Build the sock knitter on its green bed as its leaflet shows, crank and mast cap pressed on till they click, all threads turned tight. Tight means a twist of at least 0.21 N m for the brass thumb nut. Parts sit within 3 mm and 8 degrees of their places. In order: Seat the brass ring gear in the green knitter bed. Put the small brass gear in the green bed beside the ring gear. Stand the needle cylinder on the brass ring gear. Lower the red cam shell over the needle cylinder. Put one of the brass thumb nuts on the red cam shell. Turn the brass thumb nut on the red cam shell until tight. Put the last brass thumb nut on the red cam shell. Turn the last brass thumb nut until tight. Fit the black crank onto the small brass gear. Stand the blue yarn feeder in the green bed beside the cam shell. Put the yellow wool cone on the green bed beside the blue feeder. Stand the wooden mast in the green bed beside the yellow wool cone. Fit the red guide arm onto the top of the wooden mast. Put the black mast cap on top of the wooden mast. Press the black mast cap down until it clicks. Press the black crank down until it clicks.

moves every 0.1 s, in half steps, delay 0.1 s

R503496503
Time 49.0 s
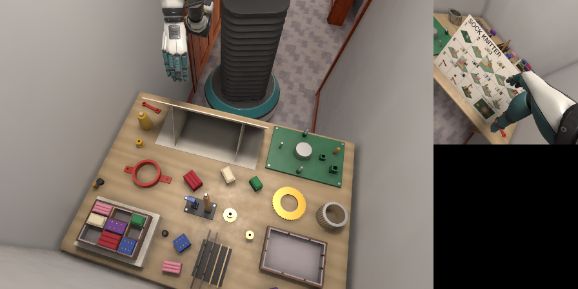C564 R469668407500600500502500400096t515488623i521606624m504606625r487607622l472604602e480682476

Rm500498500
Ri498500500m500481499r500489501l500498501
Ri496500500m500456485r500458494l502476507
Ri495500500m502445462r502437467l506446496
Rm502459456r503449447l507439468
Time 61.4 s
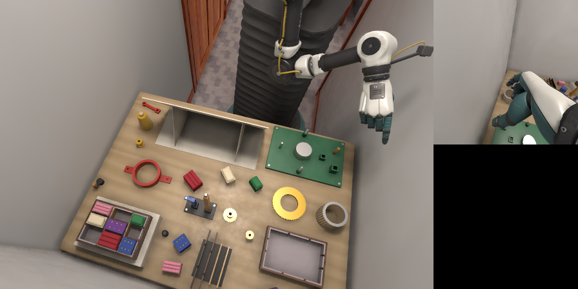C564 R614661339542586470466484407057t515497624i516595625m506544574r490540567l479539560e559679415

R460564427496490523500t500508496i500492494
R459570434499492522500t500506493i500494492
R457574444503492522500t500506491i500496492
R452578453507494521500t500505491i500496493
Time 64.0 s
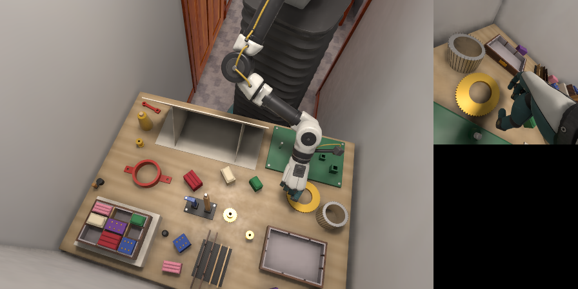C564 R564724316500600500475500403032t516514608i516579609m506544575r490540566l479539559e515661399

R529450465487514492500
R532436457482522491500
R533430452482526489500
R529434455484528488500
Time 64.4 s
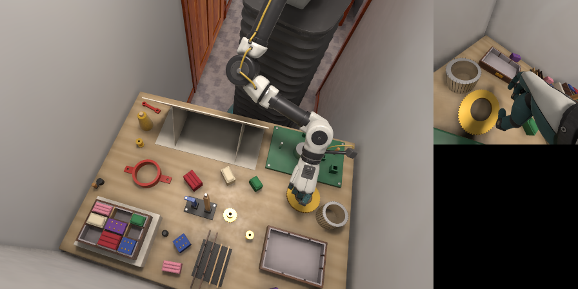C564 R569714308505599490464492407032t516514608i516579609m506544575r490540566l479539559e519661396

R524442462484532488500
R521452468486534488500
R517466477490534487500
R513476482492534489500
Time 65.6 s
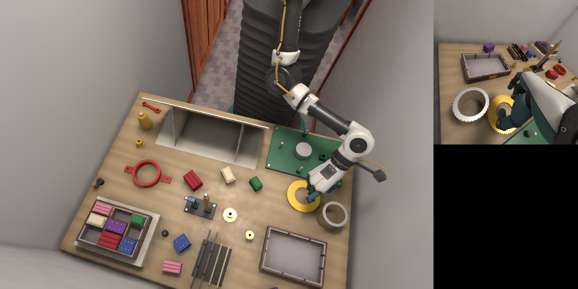C564 R582715306509597476410498456032t516514608i516579609m506544575r490540566l479539559e553670394

R522548547510514500500
R513530532506508501500
R507514517
R503502508
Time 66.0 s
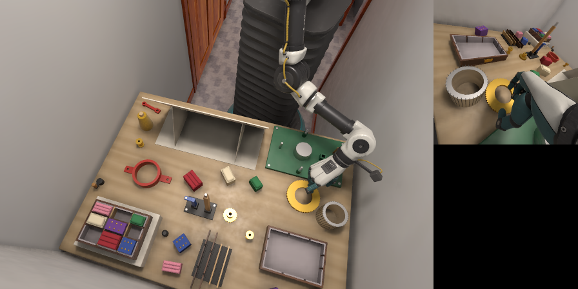C564 R586724314507598481407499464032t516514608i516579609m506544575r490540566l479539559e561672399

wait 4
R498496502
hold
R498496502
hold
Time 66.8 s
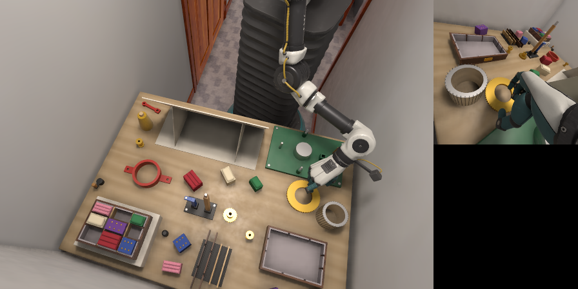C564 R586724315507598481407500464032t516514608i516579609m506544575r490540566l479539559e561673400

hold
R501514504
R501530506t500501500i500499500
R503546508t500504499i500496499m500500499r500500499l500500499
R503548506t500503498i500497498r500500501l501500500
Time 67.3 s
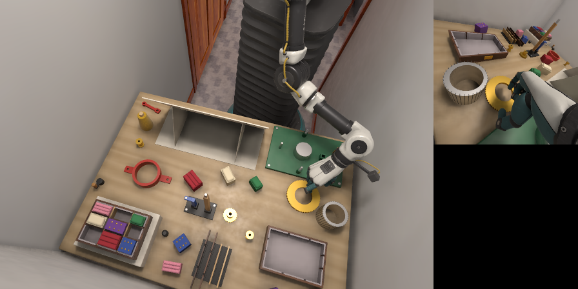C564 R586728315507598481407500464032t516514608i516579609m506544575r490540566l479539559e562673400

R501546504t500508499i501493498m500500498r500500499l500500499
R501540504t500500499i500500499m500500501r500500501l500500501
R501530504i500501500m500500501
R500518502
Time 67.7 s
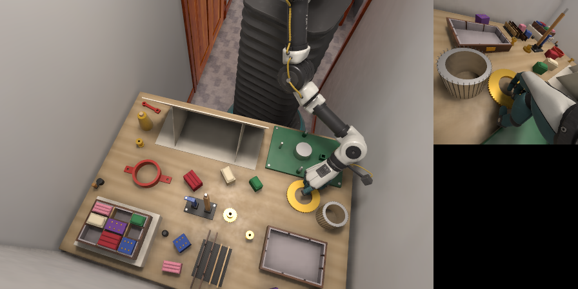C564 R586738316507598481407499464023t516520607i516574607m506544573r490540566l478539559e565673401

R500508502
hold
hold
R501500504500500500500
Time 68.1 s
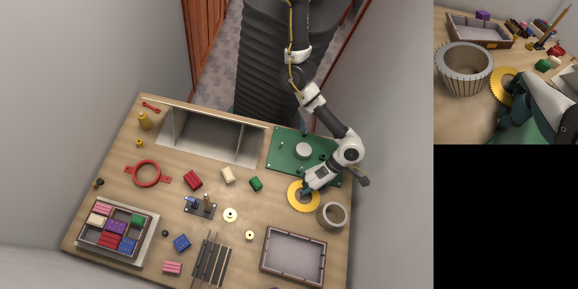C564 R587740315507598481407500464026t517518606i516576607m506544574r490540566l478539560e566672401

Rt500503500i500495500
Rt500504500
hold
Rt500503500i501495500
hold
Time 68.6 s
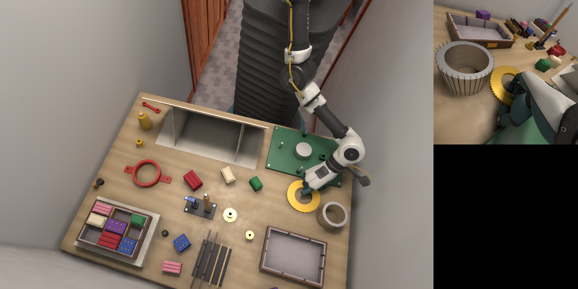C564 R587741316507598481407500464021t517521606i517571607m506544574r490540566l478539560e567672401

Ri501495500
Rt499497500i500495500
hold
Rt500505499i500496498m500500499r500500499l501500499
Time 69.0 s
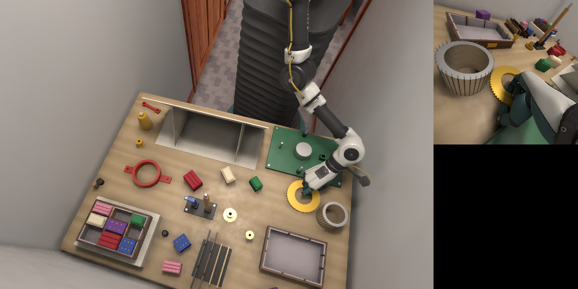C564 R587741315507598481407500464018t517521606i517566608m506544574r490540566l478539560e567672401

Rt501516496i502488494m500500497r500500497l501500497
Rt502526491i504480488
Rt503524490i505479486m500500497r500500497l501500497
R498498502t503526489i505476485m500500497r500500497l501500497
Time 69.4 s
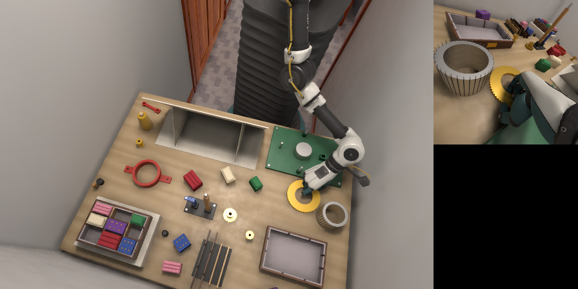C564 R587741316507598481407500464012t517526605i518564607m506544572r490540564l479539557e566672401

Rt503526488i505475484m500500497r500500497
Rt503525487m500500497r500500497l500500498
Ri506474482m500500497r500500497l500500498
hold
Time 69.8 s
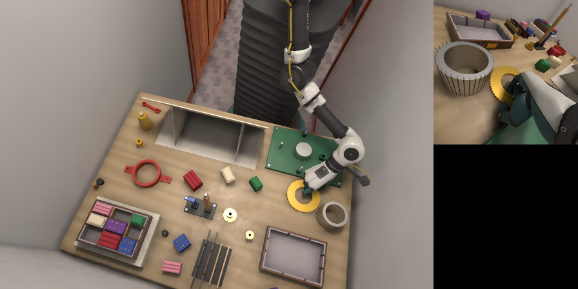C564 R587740316507598481407500464011t517528607i518565608m506544568r490540560l479539554e566672401

R498498502m500500497r500501497l500501498
R498486502
R498472502
R500458500m500501498r499501499l500501499
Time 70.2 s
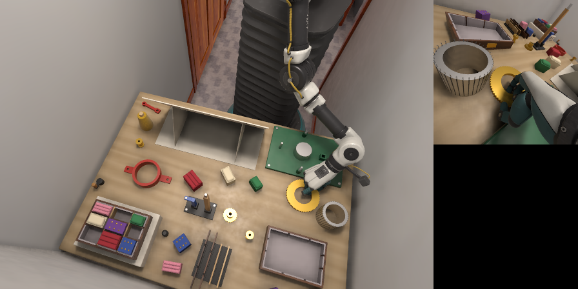C564 R586740316507598482407500464011t518528607i517565609m506544565r490541557l479540552e566673401

R500456502
R500468502
R501478504i507473479r500502499l500501499
R500486502
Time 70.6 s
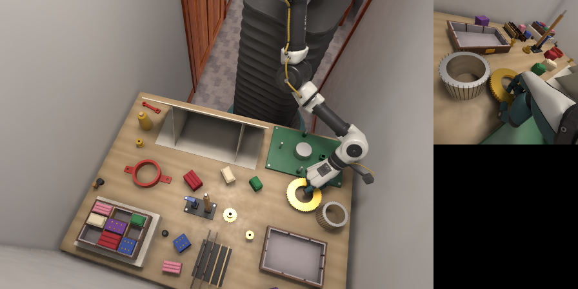C564 R586734316508598482407501464011t518529606i517565610m506545563r490542556l478541551e563673401

hold
hold
hold
R500474502
R500454502
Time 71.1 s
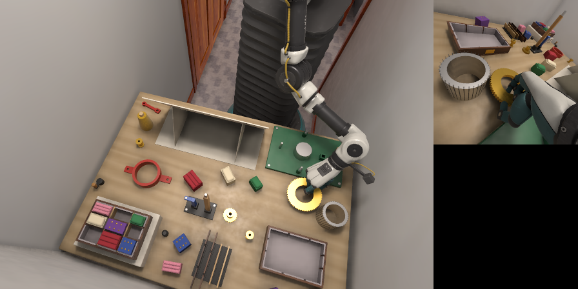C564 R587733316508598482407501464011t518529606i517566610m506545563r490543556l478542550e563673401

R498430502
R497416507499498504500
R488416514497490505500
R477432524497480505500
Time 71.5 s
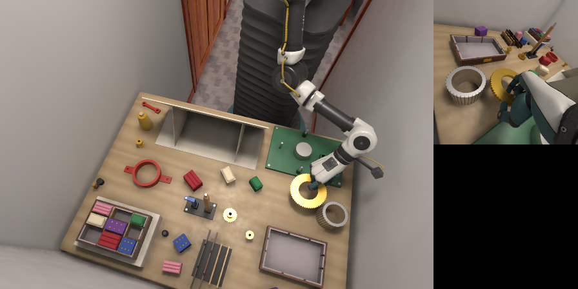C564 R586720316507598481407500463011t518529606i517565610m506545563r490543556l478542550e559673400

R469454535497470505500t501523488
R471470545497464507500
R474482555497462507500
R481484560497464507500
